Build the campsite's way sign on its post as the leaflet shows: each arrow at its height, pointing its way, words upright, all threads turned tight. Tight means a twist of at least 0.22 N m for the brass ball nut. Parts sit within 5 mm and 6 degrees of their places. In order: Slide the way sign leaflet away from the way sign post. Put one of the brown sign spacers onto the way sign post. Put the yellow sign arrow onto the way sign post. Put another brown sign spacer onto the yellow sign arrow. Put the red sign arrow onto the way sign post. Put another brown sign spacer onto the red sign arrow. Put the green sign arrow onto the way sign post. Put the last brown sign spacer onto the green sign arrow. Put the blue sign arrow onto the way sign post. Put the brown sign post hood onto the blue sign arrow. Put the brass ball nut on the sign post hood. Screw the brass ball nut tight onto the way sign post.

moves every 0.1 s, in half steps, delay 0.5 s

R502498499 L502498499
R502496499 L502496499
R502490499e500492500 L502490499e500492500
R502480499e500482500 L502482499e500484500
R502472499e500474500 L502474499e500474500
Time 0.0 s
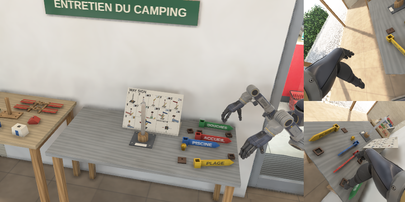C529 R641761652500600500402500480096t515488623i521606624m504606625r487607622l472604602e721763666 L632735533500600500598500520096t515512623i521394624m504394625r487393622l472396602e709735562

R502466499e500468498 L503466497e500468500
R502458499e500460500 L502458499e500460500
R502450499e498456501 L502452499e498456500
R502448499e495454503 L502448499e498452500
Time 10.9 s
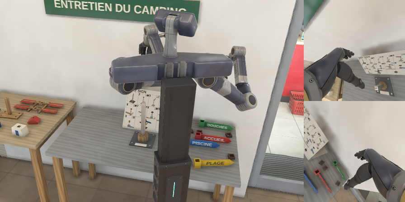C529 R617689667499600500478500598096t515488623i521606624m504606625r487607622l472604602e632691587 L497663674500600500522500402096t515512623i521394624m504394625r487393622l472396602e528663596

B505501494
hold
hold
hold
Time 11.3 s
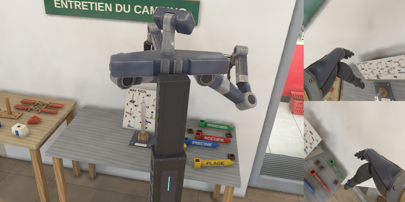C529 R623689670500600500485500599096t515488623i521606624m504606625r487607622l472604602e633691589 L504663685500600500515500401096t515512623i521394624m504394625r487393622l472396602e530663606

hold
hold
hold
hold
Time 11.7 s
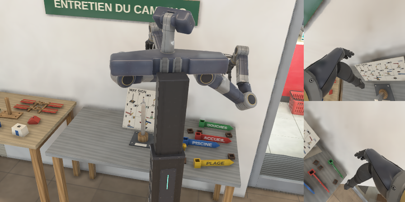C529 R624689670499600500487500599096t515488623i521606624m504606625r487607622l472604602e632691590 L505663686500600500513500401096t515512623i521394624m504394625r487393622l472396602e530663609

hold
L497498495
Lr500501500
Li501500500m501500500r500518501l500505503
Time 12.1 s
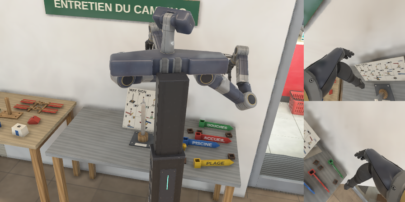C529 R624689670499600500487500599096t515488623i521606624m504606625r487607622l472604602e632691590 L505663687500600500513500401096t515512623i521394624m504394625r487393622l472396602e530663609

Li502500500r501548490l503533506
Lm502500500r502563461l507560489
Li502500500r502546449l507559460
Lr502519456l502532454
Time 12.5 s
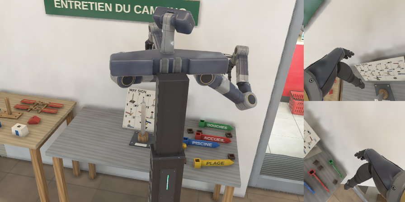C529 R624689670500600500487500599096t515488623i521606624m504606625r487607622l472604602e633691590 L505663686500600500514500401096t515512623i521394624m504394625r487393622l472396602e530663609

Ll501506468
Ll501499491
L498500500t500497501i500506501m500503500r500500497l501499496
L502500511498506500500t500489501i500515501m500512500r500500499
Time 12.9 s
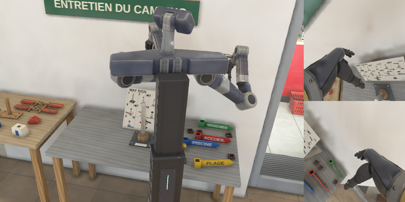C529 R624689670499600500487500599096t515488623i521606624m504606625r487607622l472604602e633691590 L505663687500600500514500401096t515512623i523394624m505394625r489452599l477443603e530663609

L504502526494514499500t500489501i500514501m500512500
L507512547490520500500t500487500i500511500m500512500l500500499
L512524562488526499500t500489500i500511500m500512500
L515548567488528499500t500487500i500511500m500512500
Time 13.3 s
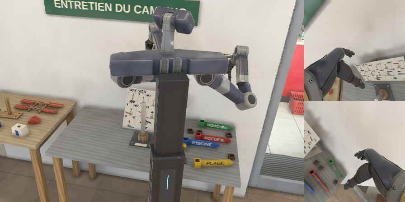C529 R624689670499600500487500599096t515488623i521606624m504606625r487607622l472604602e633691590 L505663686500600500513500401096t515512623i524395624m506394625r490460567l479461562e530663609

L516572563490526500500t500488500i500505500m500512500
L513590548492522500500t500495500i500504500m500505500e475522527
L508598535494516501500t500497500m500504500e483532512
L505604524498510500500t500499500e487544503
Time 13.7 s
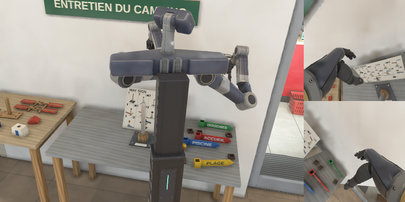C529 R624689670499600500487500599096t515488623i521606624m504606625r487607622l472604602e633691590 L507665694499600494502494400074t515499624i524411626m506408625r490460566l479461560e527660614

L504606517500506500500t500490499i500506499m500506499r500500498l500500498e488550497
L503608513500504500500t500498500i500502500m500501500r499500500l501500500e489550493
L501608513i500499500
L500604510500502500500i500497500r500500501l500500501
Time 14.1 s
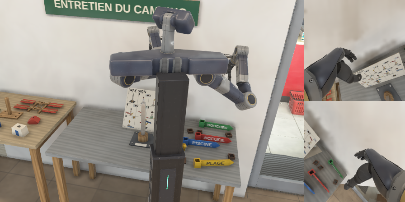C529 R624689670499600500487500599096t515488623i521606624m504606625r487607622l472604602e633691590 L510681707497599485484485402052t515487624i524420626m506420625r490460566l479461560e521660622

L499598506500504500500
L500584500
L499566498
L497544495500500500500e495514497
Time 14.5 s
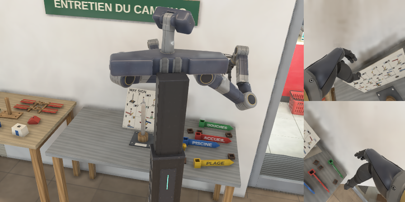C529 R624689670499600500487500599096t515488623i521606624m504606625r487607622l472604602e632691590 L512705711497599484479483404043t515482624i524424625m506423625r490460565l479461559e518670622

L498528493
L499512496
hold
L497498497
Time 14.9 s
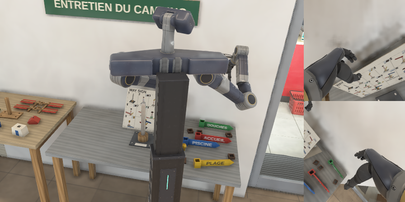C529 R624689670499600500487500599096t515488623i521606624m504606625r487607622l472604602e633691590 L512725713496599483478483404048t515484624i524421625m506422625r490460566l478461560e514680621

hold
Lt500496500i500503500m500503500
L497506495t500494500i500505500m500505500
L496518491m500505500
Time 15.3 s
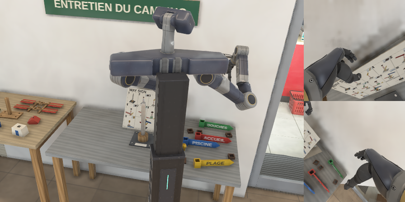C529 R624689670499600500487500599096t515488623i521606624m504606625r487607622l472604602e632691590 L512731713496598483478482404048t515485624i524421625m506422625r490460566l478461560e514682620

L493530486t500495500i500505500m500505500
L492540484t500496500i500504500m500505500
L491540486t500496500i500504500m500505500
L493532488t500496500i500504500m500505500
L494520490t500496500i500504500m500505500
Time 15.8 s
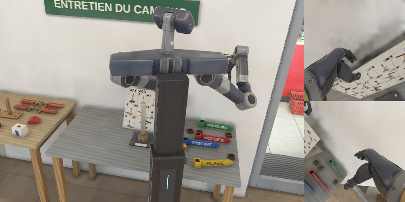C529 R624689670499600500487500599096t515488623i521606624m504606625r487607622l472604602e633691590 L511732712496598483478483404041t515481624i524425625m506425625r490460566l478461560e514683620

L496512493t500496500i500504500m500505500
Lt500495500i500504500m500505500
Lt500495500i500504500m500505500
Lt500495500i500504500m500505500
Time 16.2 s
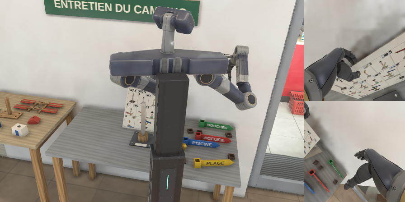C529 R624689670499600500487500599096t515488623i521606624m504606625r487607622l472604602e633691590 L510740710496598483478483404031t515476624i524430625m506431625r490460566l478461560e513687617

Lt499495500i500504500m500505500
Lt499495500i500505500m500501500
Lt500495500i500505500
Lt500495500i500505500
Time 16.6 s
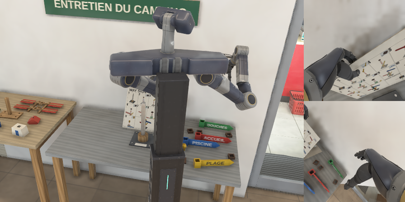C529 R624689670499600500487500599096t515488623i521606624m504606625r487607622l472604602e633691590 L510742709496598483478483404020t515471625i524435625m506437625r490460566l478461560e512689616

Lt500495500i500501500
Lt500495500i500499500
Lt500497500i500502500m500501500
Lt501495498i499505499m500504499r500500499l500500499
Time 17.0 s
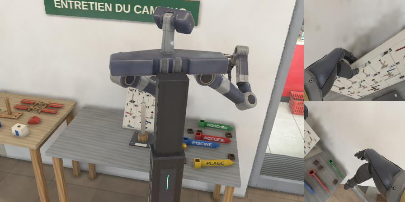C529 R624689670499600500487500599096t515488623i521606624m504606625r487607622l472604602e633691590 L510742709496598483478483404010t515465625i524440625m506440626r490460566l478461560e512689616

Lt501489495i498509497m500508497r500500497l501500497
Lt502482491i498512495m500510495
Lt502481491r500500497
Lt502481491i498511496m499509495r500500497l501500498
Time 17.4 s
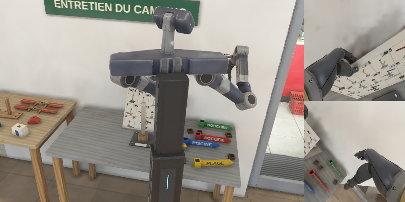C529 R624689670499600500487500599096t515488623i521606624m504606625r487607622l472604602e633691590 L510742709496598483478483404004t515459625i524440626m506440626r490460566l478461560e512689616

Lm499509496l501500498
Lt502482492r500500497l500500498
Lr500500497l500500498
hold
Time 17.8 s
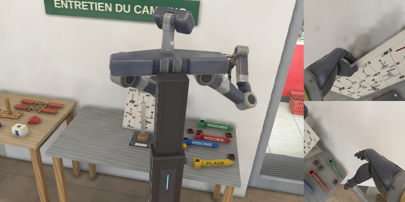C529 R624689670499600500487500599096t515488623i521606624m504606625r487607622l472604602e633691590 L510743709496598483478482404000t515457623i524444625m507443625r490460563l479461557e512689616

Lr500499497l500499498
L497496497
L497494495
L497496495r499499499l500499499
hold
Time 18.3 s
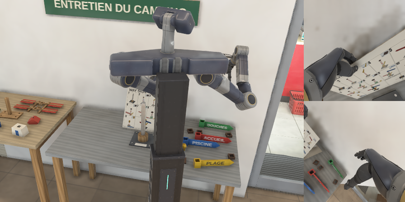C529 R624689670499600500487500599096t515488623i521606624m504606625r487607622l472604602e633691590 L510743709496598483478482404000t515456623i524444625m506443625r490460560l479461554e512689616

hold
L492496500r500499499l500499499
L483494504
L463492508e492492517
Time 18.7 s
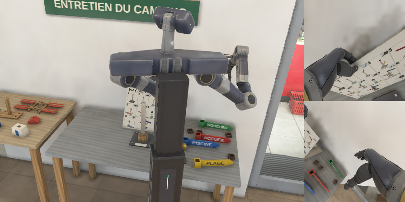C529 R624689670499600500487500599096t515488623i521606624m504606625r487607622l472604602e633691590 L509742709496598483478482404000t515457623i524444625m506443625r490459557l479460552e512689616

L446492510e487490521
L433492513
L424496515
L420498516
L420498516
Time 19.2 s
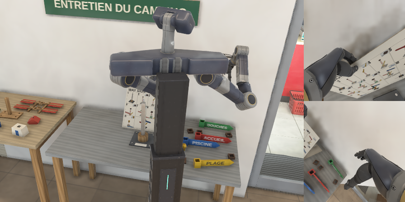C529 R624689670499600500487500599096t515488623i521606624m504606625r487607622l472604602e633691590 L508742709496598483478482404000t515457623i524444625m506444625r490458556l478458551e512689617

L422496516
L424498517e461488534
L424498515e459486533
L423496514e455486532
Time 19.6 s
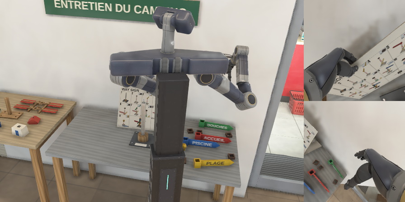C529 R624689670499600500487500599096t515488623i521606624m504606625r487607622l472604602e632691590 L495741712496598483478483404000t516457623i524443625m506444624r490458556l478458551e507688622

L422496516
L422498516
L422498516
L424498515
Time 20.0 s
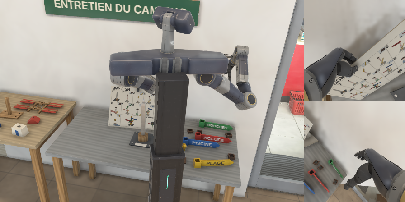C529 R624689670499600500487500599096t515488623i521606624m504606625r487607622l472604602e632691590 L478741716496598483478482404000t516457623i524443625m506445624r490458556l478458551e499687629

L433500513
L446502510t500482492i498512495m499507496r500499500
L464502504
L479502501
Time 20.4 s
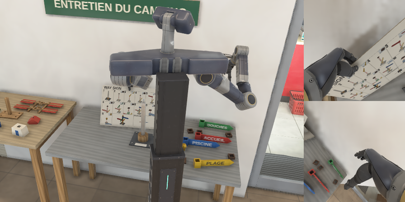C529 R624689670499600500487500599096t515488623i521606624m504606625r487607622l472604602e632691590 L461741720496598483478482404000t516457623i524443625m506445624r490458556l478458551e488684636

L492500500
hold
hold
L499500496t500486495i498509497m500505498
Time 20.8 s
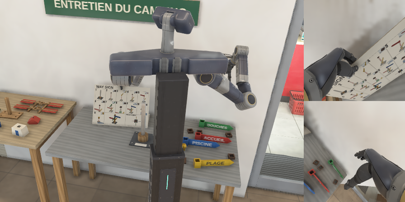C529 R624689670499600500487500599096t515488623i521606624m504606625r487607622l472604602e632691589 L447742724496598483478482404000t516457623i524443625m506445624r490458556l478458551e476681640

Lt500495498i499503499m500502499
Lt500501500i500499500m500499500
L497498497t500502500i500498500m500498500
Lt500503500i500497500m500497500
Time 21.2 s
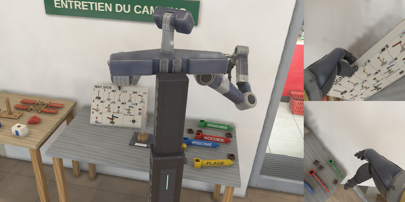C529 R624689670499600500487500599096t515488623i521606624m504606625r487607622l472604602e632691589 L444742724496598483478482404000t516457623i525443625m505445624r490457556l478458551e473681641

L499496498t500504500i500496500m500496500
Lt499515500i500488499m500488500r500502503l501502502
L499494496t499523501i501482499m500478500r500503504l500501503
Lt499525501i499478499m501477500r500502506l501502506
L499496498i499487500m501487500l500501504
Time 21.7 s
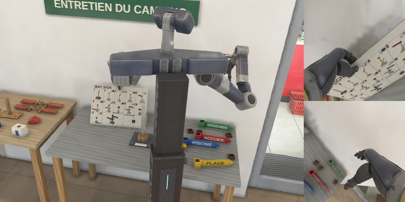C529 R624689670499600500487500599096t515488623i521606624m504606625r487607622l472604602e632691589 L444742724496598483478483404002t516459624i525441626m505442625r490457556l478458551e474681641

L500492500r500500503
L498482500i499500501r500500502l500500502
L500470502r500500502
L499458504i500501500r500500502
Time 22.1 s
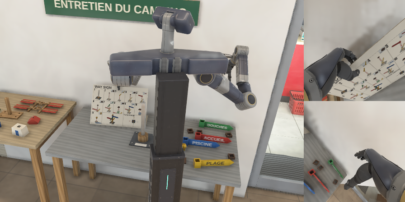C529 R624689670499600500487500599096t515488623i521606624m504606625r487607622l472604602e632691589 L444742724496598483478483404035t515476624i525426625m506426625r490460559l478460553e474681641

L500448502r500500502l500500502e505470512
L500444500r500500502
L500452500
L500464500l501500500
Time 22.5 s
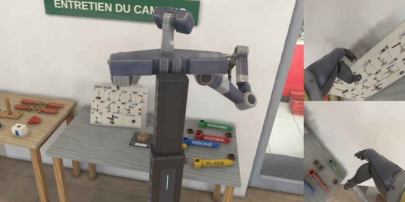C529 R624689670499600500487500599096t515488623i521606624m504606625r487607622l472604602e632691589 L444739725496598483478483404056t515488625i524417626m506417625r490460563l478461557e474680641

L499480498
hold
hold
hold
